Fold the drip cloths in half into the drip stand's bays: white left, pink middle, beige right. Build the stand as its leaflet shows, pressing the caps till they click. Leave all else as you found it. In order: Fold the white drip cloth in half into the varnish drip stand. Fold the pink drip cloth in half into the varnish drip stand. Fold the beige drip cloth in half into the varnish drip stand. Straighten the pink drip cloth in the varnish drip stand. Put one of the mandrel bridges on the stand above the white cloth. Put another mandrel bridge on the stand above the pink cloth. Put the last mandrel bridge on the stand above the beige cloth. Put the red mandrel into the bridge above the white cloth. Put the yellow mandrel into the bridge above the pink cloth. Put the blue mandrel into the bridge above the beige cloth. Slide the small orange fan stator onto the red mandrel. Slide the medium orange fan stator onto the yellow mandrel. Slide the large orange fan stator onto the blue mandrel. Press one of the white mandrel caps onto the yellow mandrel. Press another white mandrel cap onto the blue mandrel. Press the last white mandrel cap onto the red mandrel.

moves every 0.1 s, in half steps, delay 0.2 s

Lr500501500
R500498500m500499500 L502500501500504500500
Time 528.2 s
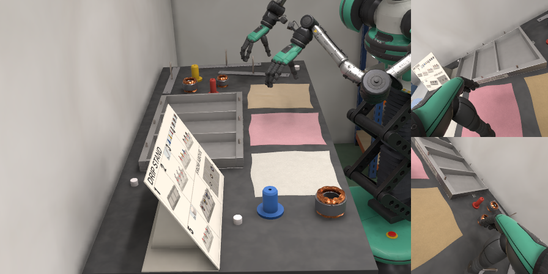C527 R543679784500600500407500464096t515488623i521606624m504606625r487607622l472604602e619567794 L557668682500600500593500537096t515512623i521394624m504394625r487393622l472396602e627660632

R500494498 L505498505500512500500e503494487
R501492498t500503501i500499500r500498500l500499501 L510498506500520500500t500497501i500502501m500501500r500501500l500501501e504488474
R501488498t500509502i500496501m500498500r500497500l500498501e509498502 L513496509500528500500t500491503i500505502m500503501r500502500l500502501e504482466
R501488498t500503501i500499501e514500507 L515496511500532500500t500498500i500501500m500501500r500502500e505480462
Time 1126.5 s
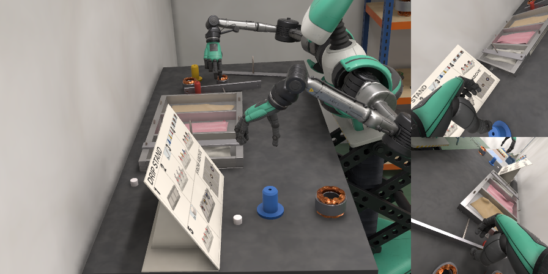C527 R497688757500600509503509400031t515524624i523570626m506569625r490540566l478539560e575651784 L524660553500600500591500458071t515496625i521410626m504410626r487410622l473408608e617653534

R504506499502490500500t500498500i500499500m500500501r500500501l500500501
hold
Rt500498501i500501501
hold
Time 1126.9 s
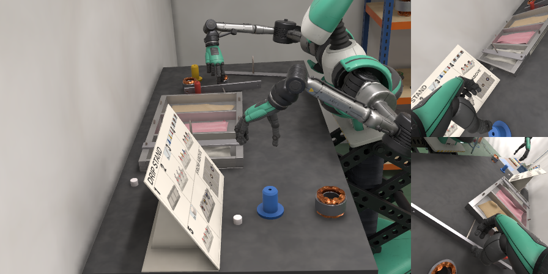C527 R498691757499600510517510402024t515527624i523566625m506567625r490540566l479539559e572652783 L524660553500600500591500458071t515496625i521410626m504410626r487410622l473408608e617653534

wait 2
R500504498502500500500
R497508497504500501500
R495512497507500502500
R497514497509500502500
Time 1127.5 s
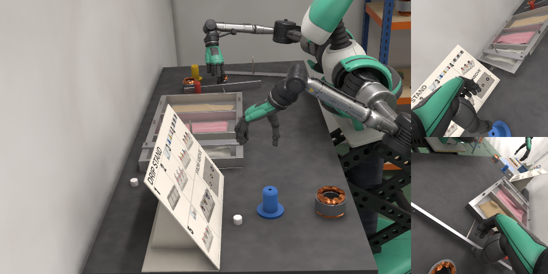C527 R498691756499599511517511402026t515526624i523567626m506568626r490540566l479539560e572652783 L524660553500600500591500458071t515496625i521410626m504410626r487410622l473408608e617653534

R497516497511500501500
R497516497511500501500
R500516498507500502500
R500516500
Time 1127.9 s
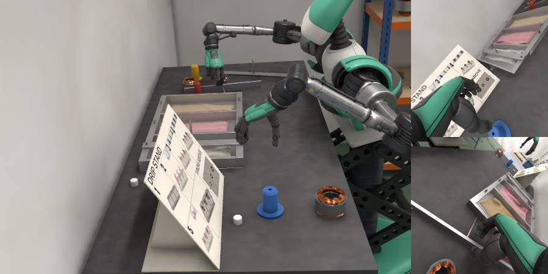C527 R497694756497598518517518403026t515526624i523567626m506568626r490540566l479539560e572652783 L524660553500600500591500458071t515496625i521410626m504410626r487410622l473408608e617653534

R500516502
R500516502
R501514504
R501510504
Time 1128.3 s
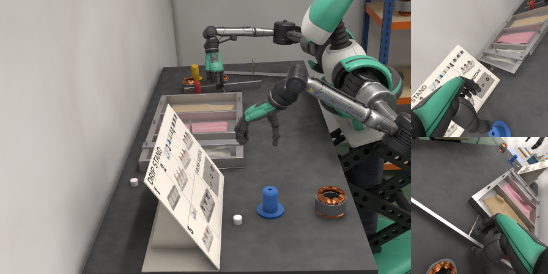C527 R497698756497598520517520403026t515526624i523567626m506568626r490540566l479539560e572653783 L524660553500600500591500458071t515496625i521410626m504410626r487410622l473408608e617653534

hold
hold
hold
Rt500503499i500498499m500498499
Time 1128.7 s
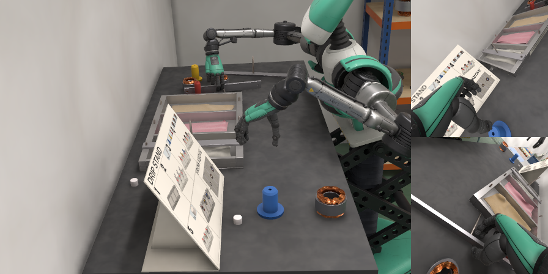C527 R497700757497598520517520403026t515526624i523567626m506567626r490540566l479539560e572654783 L524660553500600500591500458071t515496625i521410626m504410626r487410622l473408608e617653534

Rt500508499i500496499m500496499r500500499l500500499
Rt500502500i500499500m500499500r500500501l501500500
Rt501509498i500495499m500495498r500500499l500500499
Rt500499500i500499500m500498500r500500501l500500501
Rt500506498i500497499m500496499r500500499l500500499
Rt501514495i499494498m500493497r500500497l501500498
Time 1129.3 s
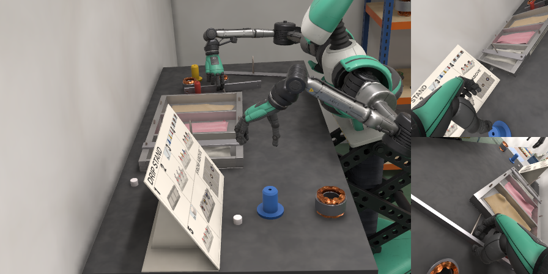C527 R497700757497598520517520403014t516534623i524562625m506563624r490540565l479539559e573654783 L524660553500600500591500458071t515496625i521410626m504410626r487410622l473408608e617653534

Rt502519493i499491497m500491496
Ri499493498r500500497l501501497
Rt502519492i499491497m499491496r500500497
Rt503524488i498488495m499489494l501500498
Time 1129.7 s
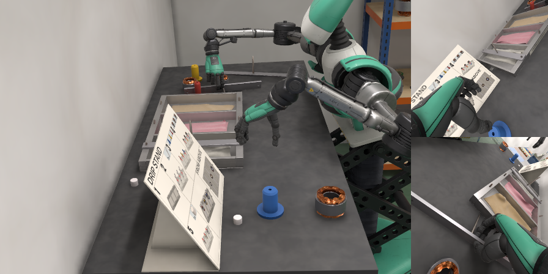C527 R497700757497598520517520403004t516540621i523559623m506558623r490540563l479539557e573654783 L524660553500600500591500458071t515496625i521410626m504410626r487410622l473408608e617653534

Rt503525487i498488495m499488494r500500497l500500498
Rt504528486i497485495m500486494l500500498
Ri498485494r500501497l500500498
Ri498484494m499485493l500501498
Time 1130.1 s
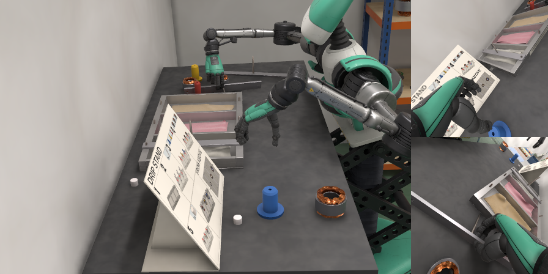C527 R497700757497598520517520403002t516541621i523558623m506558623r490540560l479540554e573654783 L524660553500600500591500458071t515496625i521410626m504410626r487410622l473408608e617653534

Rt504529485
hold
Ri497485494r500501499l500501499
hold
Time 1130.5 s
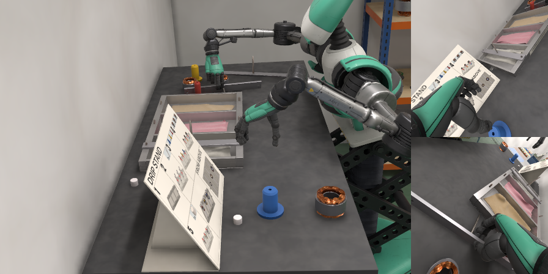C527 R497700756497598519517520403002t516540622i524557624m506557623r490541557l478541551e572654783 L524660553500600500591500458071t515496625i521410626m504410626r487410622l473408608e617653534

hold
Ri497485493r499502499
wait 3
R500498500
R500494500
R500490502
R499486502
R500484502
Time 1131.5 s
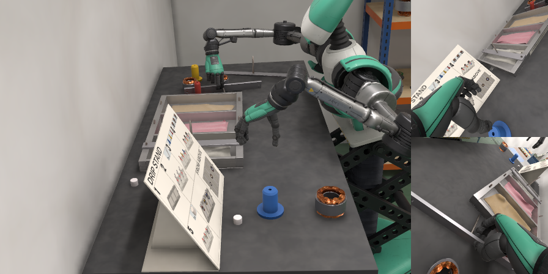C527 R497699757497598520517520403002t516540622i524557624m506557623r490543556l478542551e572654783 L524660553500600500591500458071t515496625i521410626m504410626r487410622l473408608e617653534

R500484502498500499500
R503482503494500500500
R503484503494500500500
R505486505494500500500
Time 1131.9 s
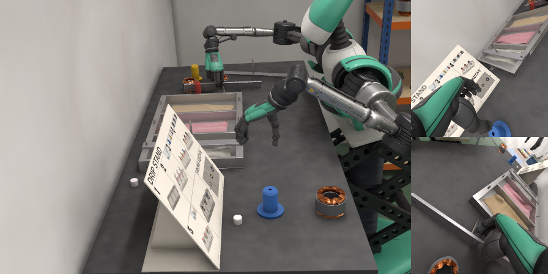C527 R497696757497598517517518403002t516541622i524558624m506557623r490543556l478542551e572653783 L524660553500600500591500458071t515496625i521410626m504410626r487410622l473408608e617653534

R507486502493500498500
R507486502493500498500
R507486502
R507490502496500499500
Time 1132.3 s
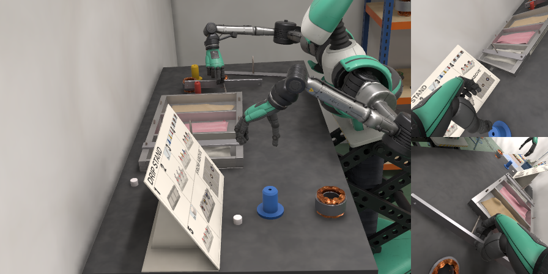C527 R498694758498599512517513402002t516541622i524558624m506557623r490543556l478542551e573653783 L524660553500600500591500458071t515496625i521410626m504410626r487410622l473408608e617653534

R507492502
R504494501498500499500
R502496500
hold
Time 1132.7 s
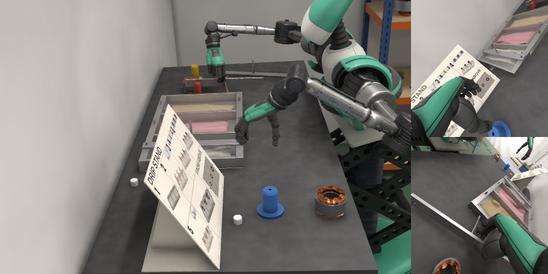C527 R499693758498599510517510402002t516541622i524558624m506557623r490543556l478542551e574653784 L524660553500600500591500458071t515496625i521410626m504410626r487410622l473408608e617653534

R500498500
hold
hold
R509496502
R516496506500500498500t503528485i497484493
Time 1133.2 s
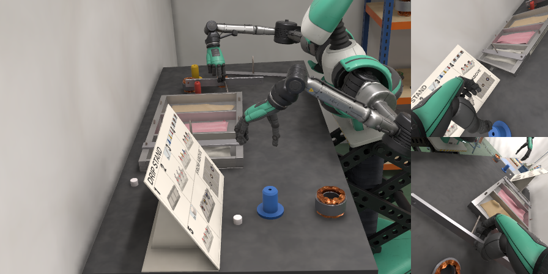C527 R499693758499600510517510402002t516541622i524558624m506557623r490543556l478542551e574653784 L524660553500600500591500458071t515496625i521410626m504410626r487410622l473408608e617653534

R528496511499500496500
R535498514497500497500
R538498513497502495500
R538498511497502495500
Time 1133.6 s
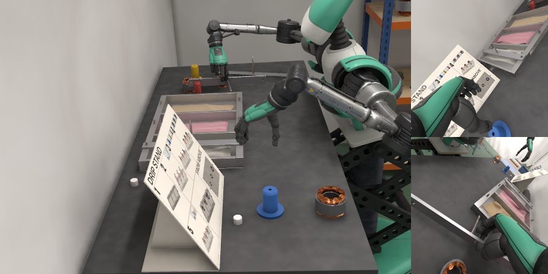C527 R503692760500600509517509402002t516541622i524558624m506557623r490543556l478542551e576653785 L524660553500600500591500458071t515496625i521410626m504410626r487410622l473408608e617653534

R539496507497500495500
R538496505497500495500
R538496505499502494500
R540498504499502494500
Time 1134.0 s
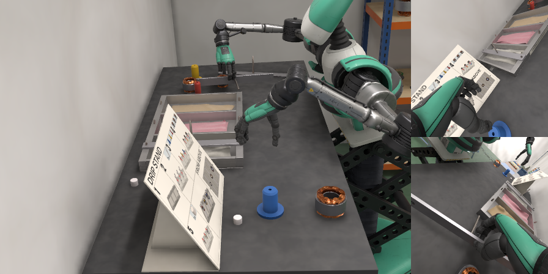C527 R513692762504600506517506402002t516541622i524558624m506557623r490543556l478542551e585652788 L524660553500600500591500458071t515496625i521410626m504410626r487410622l473408608e617653534

R539498500497500495500
R539498498497502495500
R538496496493504496500
R540496496489506497500
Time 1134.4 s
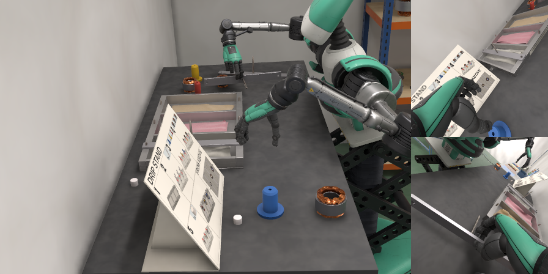C527 R520692762507600505516504401002t516541622i524558624m506557623r490543556l478542551e591651789 L524660553500600500591500458071t515496625i521410626m504410626r487410622l473408608e617653534

R540498494487508499500i496483492m499486493
R537498491487508499500
R536498487485508498500
R535500483485508498500e542498502
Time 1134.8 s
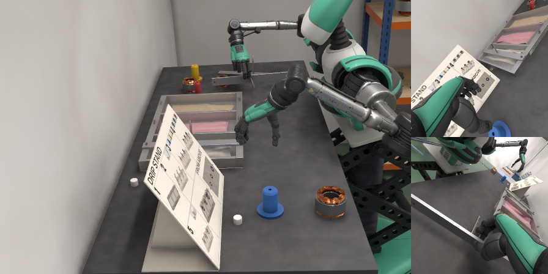C527 R529692761508600496511495401002t516541622i524558624m505557623r490543556l478542551e602649791 L524660553500600500591500458071t515496625i521410626m504410626r487410622l473408608e617653534

R534500481485508500500e543500499
R532498481485510500500
R532500481485510500500
R532500479484510500500
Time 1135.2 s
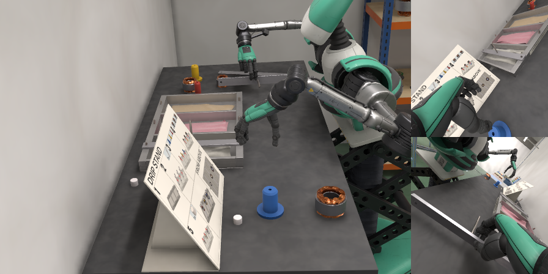C527 R536693757508599486505486401002t516541622i524558624m505557623r490543556l478542551e609648791 L524660553500600500591500458071t515496625i521410626m504410626r487410622l473408608e617653534

R528500478482510501500
R525502477482510501500
R525502475482510501500
R524502473482512503500
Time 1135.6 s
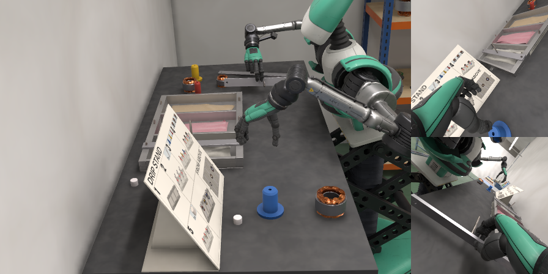C527 R542693752506596474498474404002t516541622i524558624m505557624r490543556l478542551e618647790 L524660553500600500591500458071t515496625i521410626m504410626r487410622l473408608e617653534

R522504472480512503500
R520504472480510503500t502528486
R516506473480510503500
R514506476480512503500
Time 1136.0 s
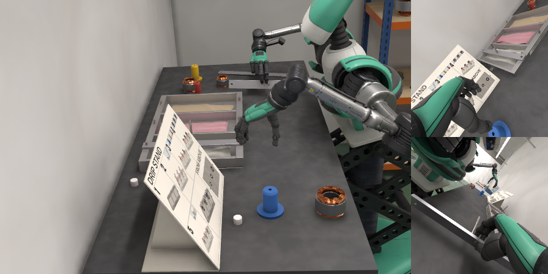C527 R547694745501591459490459409002t516540622i524558624m505557624r490543556l478542551e628646787 L524660553500600500591500458071t515496625i521410626m504410626r487410622l473408608e617653534

R513508478482512503500
R512510481482510503500
R511516485480508503500
R507522488479506505500e508518498
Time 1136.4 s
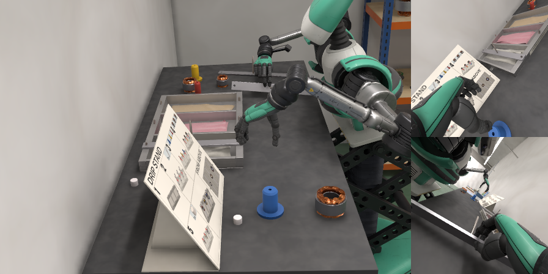C527 R550696739495584447483447417002t515540622i523557624m505557624r490543556l478542551e633646785 L524660553500600500591500458071t515496625i521410626m504410626r487410622l473408608e617653534

R504522491483504504500e504526499
R502516493488502503500e502522500
R501508498494500501500
R502500500
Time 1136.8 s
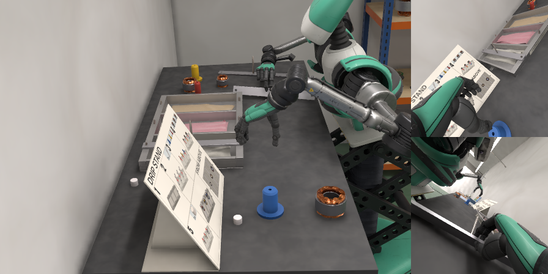C527 R551700737490577437482436425002t514540622i523557624m504557624r490543556l478542551e634650785 L524660553500600500591500458071t515496625i521410626m504410626r487410622l473408608e617653534

hold
Rt504529485m501485492
hold
R500502500
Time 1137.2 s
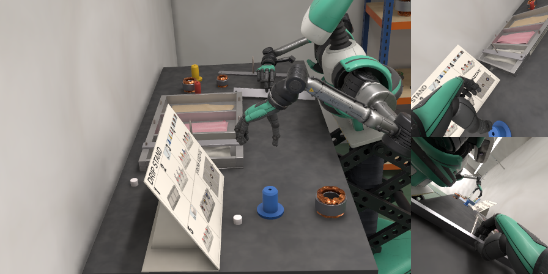C527 R551701737490576436483435426002t514540622i523557624m505557624r490543556l478542551e634650785 L524660553500600500591500458071t515496625i521410626m504410626r487410622l473408608e617653534

R500504500m496488493e502512500
R500504500e506514499
R500504502e506510499
R500506502t505529484m499486492e502506500
